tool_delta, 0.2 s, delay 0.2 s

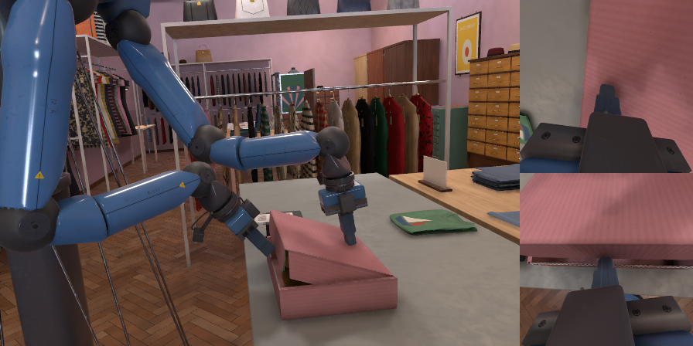R -7 336 842, 59 79 17, 26 1 -96, 0. L 184 332 862, 15 99 1, -98 16 -8, 0. Base. Camera 430, -1 19 98, 100 7 0

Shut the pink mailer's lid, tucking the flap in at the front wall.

R496500506500500500500 L500504505499500500500 B500500500
